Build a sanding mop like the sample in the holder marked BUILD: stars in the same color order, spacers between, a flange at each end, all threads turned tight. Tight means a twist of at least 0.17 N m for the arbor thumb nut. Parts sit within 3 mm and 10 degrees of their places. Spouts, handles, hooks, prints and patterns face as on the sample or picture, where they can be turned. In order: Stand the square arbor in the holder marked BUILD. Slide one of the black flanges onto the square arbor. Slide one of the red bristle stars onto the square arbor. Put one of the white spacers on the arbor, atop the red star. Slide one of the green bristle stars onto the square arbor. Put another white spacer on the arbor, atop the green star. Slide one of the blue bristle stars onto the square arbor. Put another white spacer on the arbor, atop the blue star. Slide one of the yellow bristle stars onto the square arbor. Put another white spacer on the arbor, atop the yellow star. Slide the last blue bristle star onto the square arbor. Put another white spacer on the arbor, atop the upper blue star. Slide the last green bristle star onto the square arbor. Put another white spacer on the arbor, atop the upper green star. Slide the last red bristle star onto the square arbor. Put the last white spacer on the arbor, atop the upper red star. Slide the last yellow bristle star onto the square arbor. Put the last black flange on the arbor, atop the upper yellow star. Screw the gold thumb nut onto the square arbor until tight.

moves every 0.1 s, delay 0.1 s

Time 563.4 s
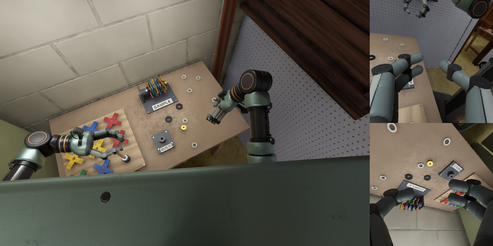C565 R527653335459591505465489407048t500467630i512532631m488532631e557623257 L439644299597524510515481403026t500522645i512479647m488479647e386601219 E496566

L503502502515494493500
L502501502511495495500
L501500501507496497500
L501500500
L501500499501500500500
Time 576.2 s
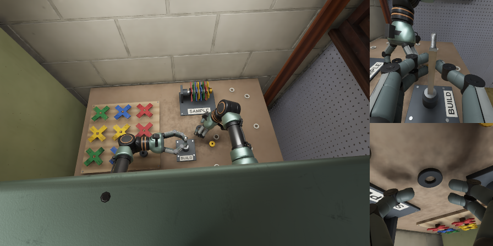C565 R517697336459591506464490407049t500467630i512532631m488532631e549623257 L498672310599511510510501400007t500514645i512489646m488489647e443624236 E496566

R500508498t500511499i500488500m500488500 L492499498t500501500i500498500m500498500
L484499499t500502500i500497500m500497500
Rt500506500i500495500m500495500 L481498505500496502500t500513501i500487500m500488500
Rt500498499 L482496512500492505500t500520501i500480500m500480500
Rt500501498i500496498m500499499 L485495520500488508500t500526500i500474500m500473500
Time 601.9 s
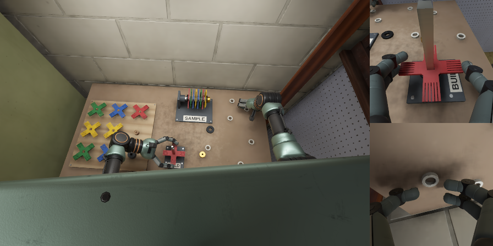C565 R584697366501592539405489528034t500474630i512525631m488525631e578618268 L485685300588547494488509401092t500558646i512455647m488442646e439624231 E496566

R499504500 L498489499t500507500i500489500m500493500
Ri500495500m500494500 L492482500500498501500t500507500i500483500m500493500
Rt500503500i500495500m500494500 L481477501500493504500t500505500i500486499m500496500
Ri500495500 L474473506500489506500i500491499m500500501
Rt500502500 L476472519500487506500m500501500
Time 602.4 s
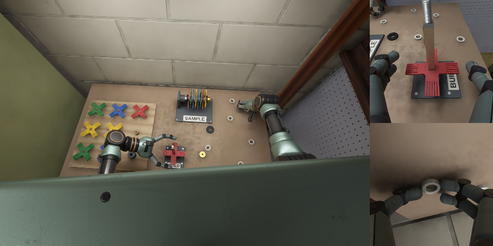C565 R584701366501592539405489529024t500479630i512520631m488519631e577618269 L481678300587550498493509401112t500566646i512439648m488434646e436623226 E496566

Rt500499499i500499499 L483473531500486506500t500499500m500501500
Rt500501498i500498498m500498498 L489475540499485507500
R500496500t500504497i500496498m500496498 L493476544499486507500
R500487499t500506497i500495498m500495497 L494476545499486507500
R496476493 L494476544498486507500
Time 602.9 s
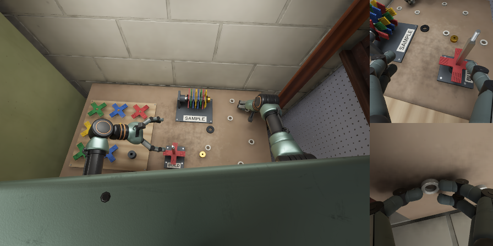C565 R584701366501592539405489529021t500479629i512518630m488516630e577618269 L473666316579559517515508401113t500566646i512436647m488435646e431623228 E496566

R488467484501499501500t500506498i500493498m500496499 L494476543498486507500
R480462476501497501500i500492497 L493476543498486507500
R475460471500497500500 L494476542497486506500
R473461469500497500500 L495480535497488505500
R472461469500496500500t500504498i500493497m500500501 L496486525498491504500
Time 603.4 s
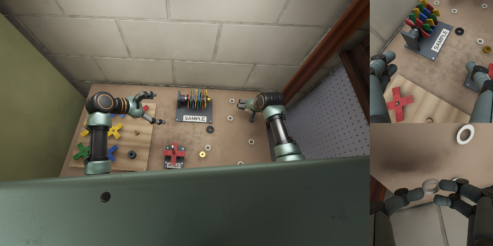C565 R576683357500592540404488526016t500481629i512518631m488510628e579621255 L469653343563570534541507409113t500566646i512436647m488435646e437624244 E496566

R472461468500496500500t500503499i500494498m500502502 L497491515499495503500
R473461468500497500500t500502499 L498496505
R473461468499497500500i500495498m500502501
R474462469499497500500t500501499
R477467473500497501500m500502500 L500499499
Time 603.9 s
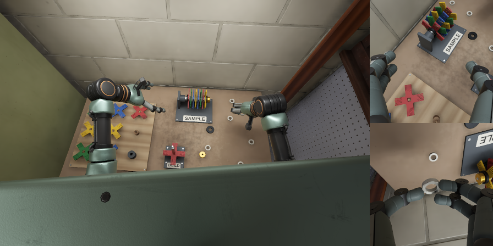C565 R563665342498592540403489521017t500481630i512518631m488511630e575622240 L467649350557574537548507413113t500566646i512436647m488435646e440623251 E496566

R482476481t500501500
R490486489500499500500i500497499
R496493495
hold
hold
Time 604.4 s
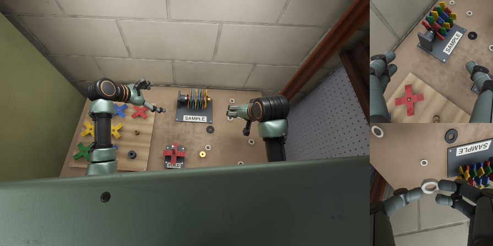C565 R554652332496592540402488517019t500480630i512517631m488513630e566623234 L468649351557574537548507413113t500566646i512436647m488435646e440623251 E496566

hold
hold
B499502501
B495510504
B488521508
B482533512
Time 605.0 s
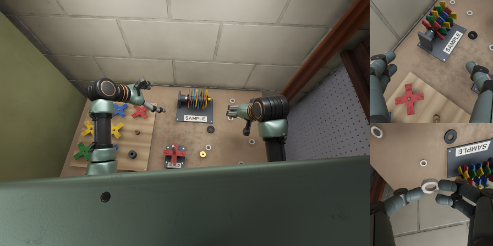C566 R554652332496592539402488517019t500480630i512517631m488513630e565623233 L467649350556574537548507412113t500566646i512436647m488435646e439623250 E496566

B476542515
B472550518
B470553520
B469555521
B470553520
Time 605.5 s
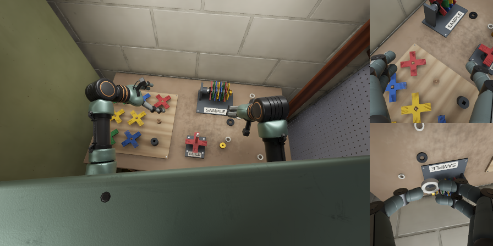C565 R554651331496592539402488517019t500480630i512517631m488513630e563623232 L467649350557574537548507413113t500566646i512436647m488435646e436623248 E496566

B472550519
B476543517
B480536514
B486524510
B493513505
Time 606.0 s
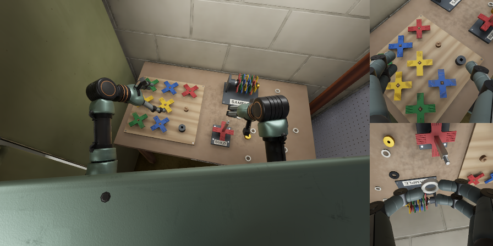C565 R555651332496592540402489517019t500480630i512517631m488513630e568623235 L468649351557573537548507412113t500566646i512436647m488435646e441623252 E496566

hold
hold
hold
hold
R497497497500500500500
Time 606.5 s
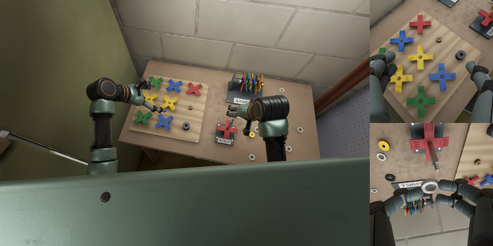C566 R554652332496592539402488517019t500480630i512517631m488513630e565623233 L467649350557574537548507412113t500566646i512436647m488435646e439623251 E496566

hold
hold
hold
hold
hold
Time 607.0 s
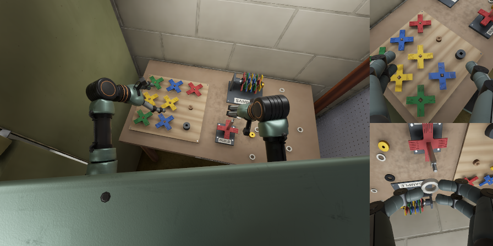C565 R554651332496592539402488517019t500480630i512517631m488513630e567623234 L468649351557573537548507412113t500566646i512436647m488435646e440623251 E496566

R494505499 L495506498
R489512498 L489515498
R490517498 L481528498
R495520499 L474539497
R499521500 L471544497
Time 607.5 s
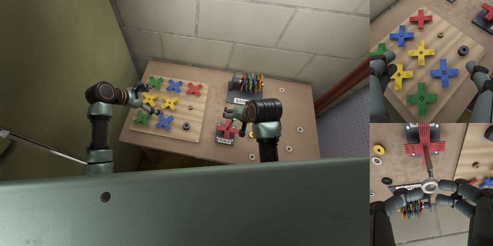C565 R551656332496592539402488517019t500480630i512517631m488513630e560623232 L463656350557574537548507412113t500566646i512436647m488435646e435623250 E496566

R501521500 L472545498
R501525499 L473544498
R500532498 L474541497
R500537499 L479531498501499500500
R500537499 L486520499
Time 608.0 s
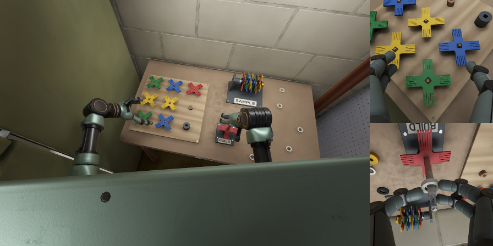C565 R551671332496592539402488517019t500480630i512517631m488513630e559623230 L448680349557573537548507412113t500566646i512436647m488435646e424622250 E496566

R500531499 L494510499
R501522499
R501511500
hold
R500499499
